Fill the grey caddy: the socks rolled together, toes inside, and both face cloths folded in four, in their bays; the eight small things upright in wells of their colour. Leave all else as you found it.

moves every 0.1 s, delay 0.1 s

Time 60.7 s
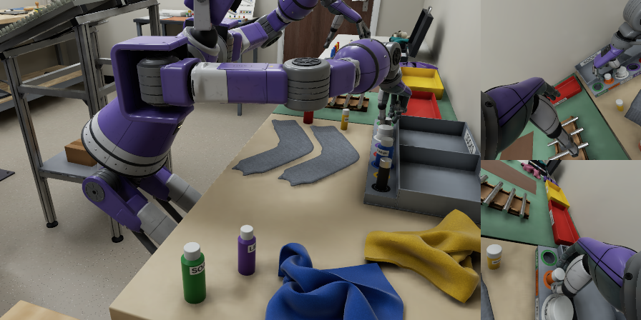C526 R603592512500600500578500563033t515523624i523570625m506570625r490540563e531547444 L582550568500600500403500526096t515512623i521394624m504394625r488393622e522547622

hold
hold
R500496500t500497500i500504500m500503500r500500501
R500491500t500494500i500506500m500506500
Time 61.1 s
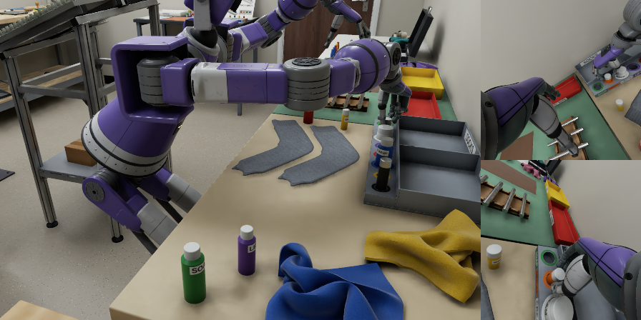C526 R603591512500600500578500563033t515523624i524571625m506571625r490540565e531547444 L582550568500600500403500526096t515512623i521394624m504394625r488393622e522547622

R500484500t500495500
R499478500
R498472498
R494469494499501500500
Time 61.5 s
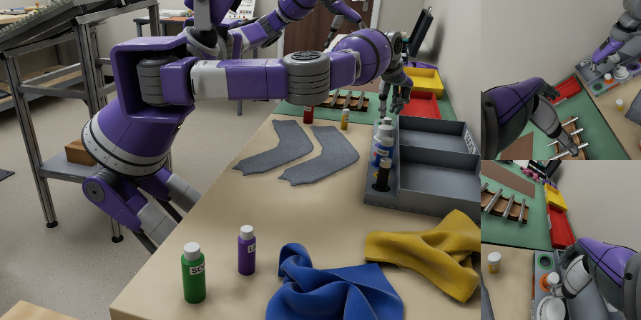C526 R603582511500600500578500563044t515518624i524576625m506576625r490540566e531542444 L582550568500600500403500526096t515512623i521394624m504394625r488393622e522547622

R485473486499504500500
R476481478500505500500e488484467
R470488472501506500500
R468493470500507501500
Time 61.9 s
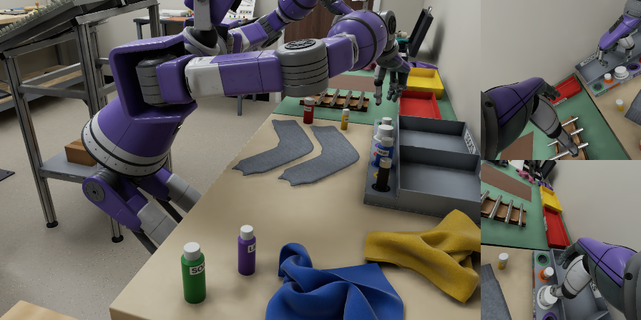C526 R595573504501600499581499558044t515518624i524576625m506576625r490540566e528537436 L582550568500600500403500526096t515512623i521394624m504394625r488393622e522547622

R468496471500507501500
R468496471500507501500
R468496470500506501500e476494467
R467496470500506501500e474493469
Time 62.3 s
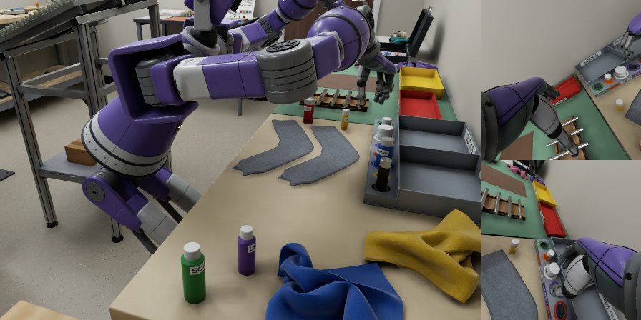C526 R579570490501600500588499548044t515518624i524576625m506576625r490540566e516534416 L582550568500600500403500526096t515512623i521394624m504394625r488393622e522547622

R467496470500507501500
R468496470500507501500
R470496468500506501500
R472498466500506501500
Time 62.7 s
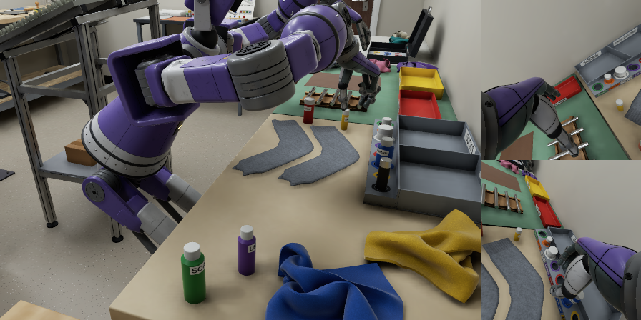C526 R565569476501600500592499539044t515518624i524576625m506576625r490540566e503533403 L582550568500600500403500526096t515512623i521394624m504394625r488393622e522548622

R474499464499506501500e466500476
R475499464499506501500
R475499464500506501500
R476499463500506501500
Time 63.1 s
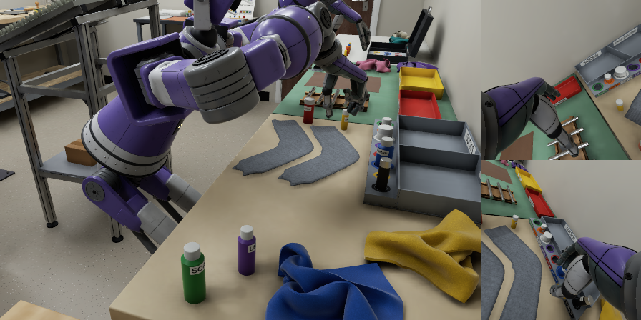C526 R555568462501600500595499531044t515518624i524576625m506576625r490540566e491534395 L582550568500600500403500526096t515512623i521394624m504394625r488393622e522547622

R476499462500506501500
R476499463500506501500
R476499464500506501500
R476499463499506500500
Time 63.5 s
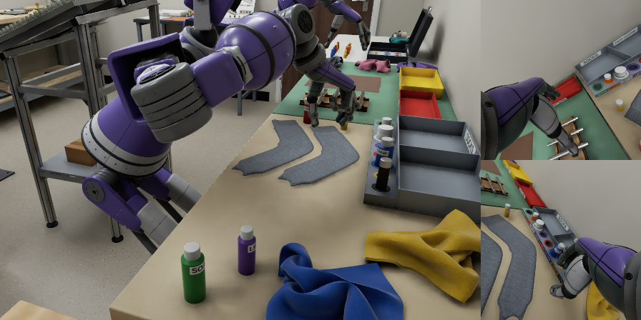C526 R544568446500600500597500522044t515518624i524576625m506576625r490540566e473538387 L582550568500600500403500526096t515512623i521394624m504394625r488393622e522547622

R476499463499507500500
R475499463500507501500
R476499464500506501500
R476499464500506501500
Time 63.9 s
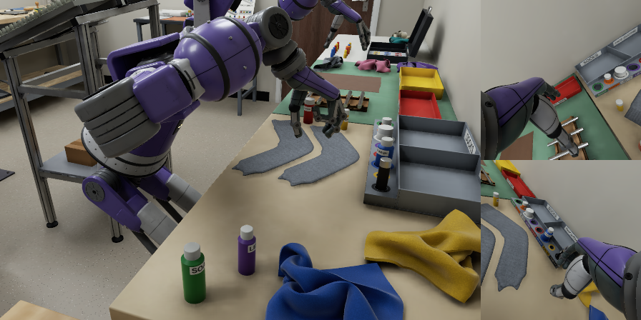C526 R533567430500600500599500512044t515518624i524576625m506576625r490540566e454543384 L582550568500600500403500526096t515512623i521394624m504394625r488393622e522547622

R476498463500506500500
R476499463500506500500
R476499463500506501500e467511507
R475499463499506501500e470513508
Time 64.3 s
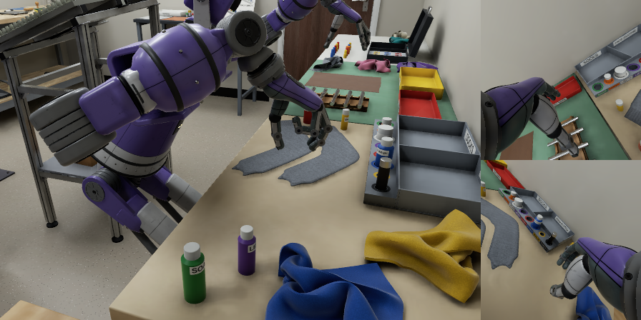C526 R521566412500600500600500502044t515518624i524576625m506576625r490540566e433549387 L582550568500600500403500526096t515512623i521394624m504394625r488393622e522547622

R476499463499506500500e473512508
R476498463500506500500e475510511
R476499464500506501500e478509510
R475499464499507500500e481509510
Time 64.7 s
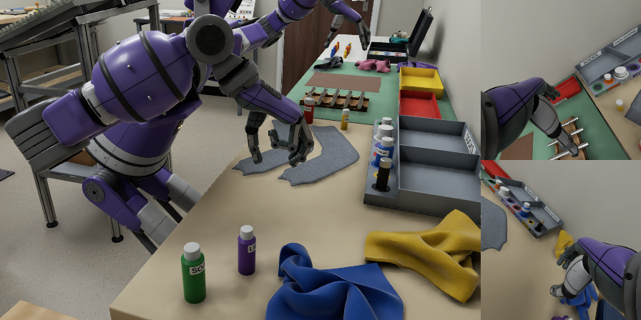C526 R510566395500600500600500493044t515518624i524576625m506576625r490540566e421553392 L582550568500600500403500526096t515512623i521394624m504394625r488393622e522547622

R474500465499507500500
R473500465500506500500
R472500466500506501500
R471501467500506501500e487507509
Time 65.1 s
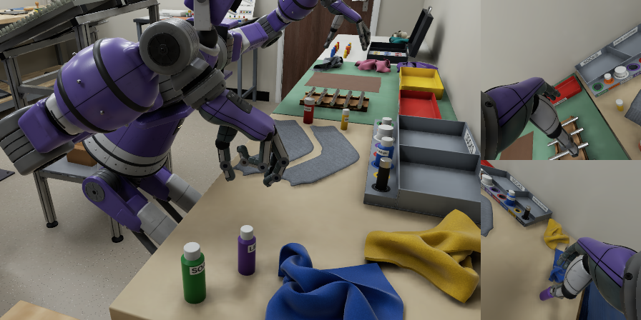C526 R498566380500600500599500483044t515518624i524576625m506576625r490540566e413557397 L582550568500600500403500526096t515512623i521394624m504394625r488393622e522547622

R470502467500507500500e488508509
R471503468499507500500e490506508
R472507469499506501500
R475513473500505501500
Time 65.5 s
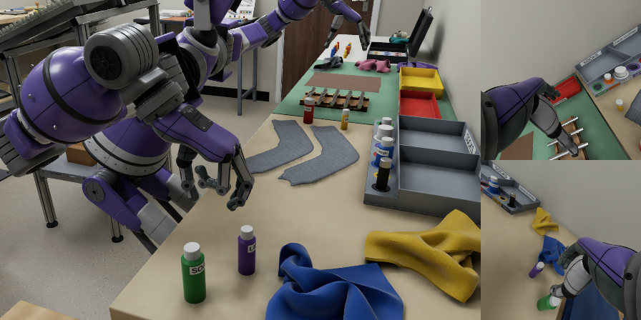C526 R487567368500600500597500475044t515518624i524576625m506576625r490540566e409559400 L582550568500600500403500526096t515512623i521394624m504394625r488393622e522547622

R483522481500504500500
R492528491
R498527498e493510508
R500522500
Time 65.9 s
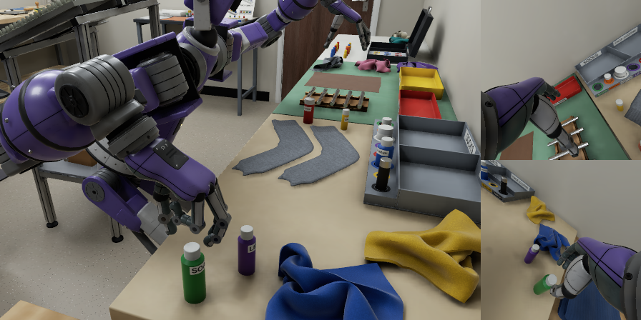C526 R481578361500600500596500471044t515518624i524576625m506576625r490540566e404563405 L582550568500600500403500526096t515512623i521394624m504394625r488393622e522547622

R500514500
R500509500
R500504500
hold
